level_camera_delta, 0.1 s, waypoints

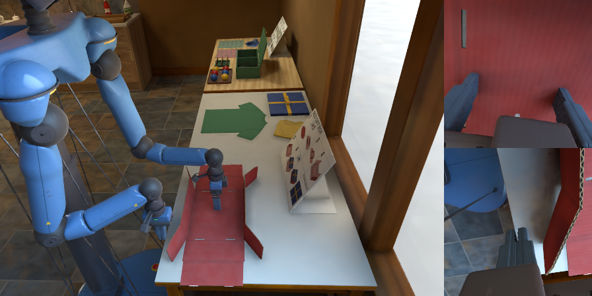R -274 899 774, 0 100 0, 100 0 -6, 3. L -76 959 1013, 0 100 0, -5 0 -100, 94. Base. Camera 974, -3 56 83, 100 6 0

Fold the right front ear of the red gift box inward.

R503523487500500499497 L500500500501501500500 B501500500
